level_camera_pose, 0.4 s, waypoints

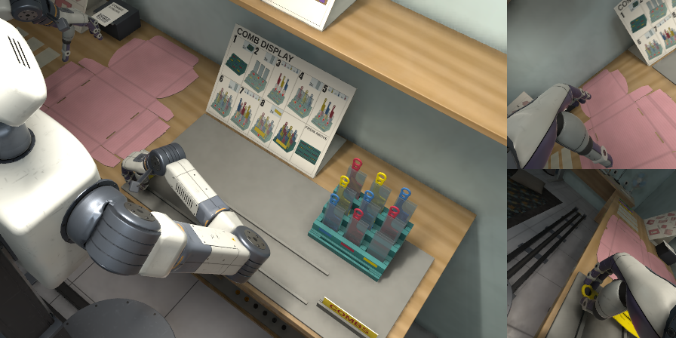R -275 1229 826, -7 100 2, -81 -7 58, 18, tips 15 28 124, 23 61 126, 6 61 125, -9 40 60, -21 40 54. L -426 978 1103, 0 100 0, -61 0 -79, 96, tips 15 12 123, 21 -106 124, 4 -106 125, -13 -107 122, -28 -104 102. Camera 1272, 4 81 58, 100 -4 0
R431807457493600502419493558018t500500500i500500500m500500500r500500500l500500500 L394744526500600500439500421096t500500500i500500500m500500500r500500500l500500500

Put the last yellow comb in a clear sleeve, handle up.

R443793448471588537452453574003t501515496i499492498m500492497r500501498l500501498
